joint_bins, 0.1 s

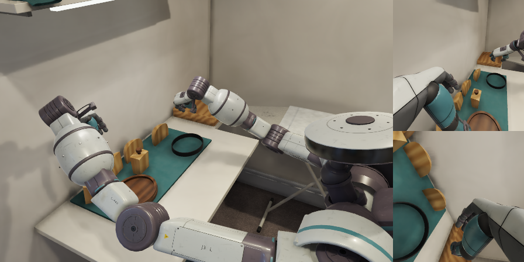R joints 93 37 -32 86 17 -92 -6, 917 -449 217, 6 -61 -79, 100 9 1, 40, tips 22 28 153, 30 88 155, 6 88 155. L joints 115 16 -36 47 80 -89 -9, 959 82 317, -24 -34 -91, -76 65 -5, 94, tips 22 -1 153, 30 -115 154, 6 -115 154. Torso joints 387. Base. Camera 129 717 936, 46 -72 -52, -85 -53 -1

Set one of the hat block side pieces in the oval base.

128 128 128 128 128 128 128 86 128 128 128 128 128 128 128 128 128 131 122 124 119 124 131 113 201 128 128 128 128 128 128 128 128 128 128 128 128 128
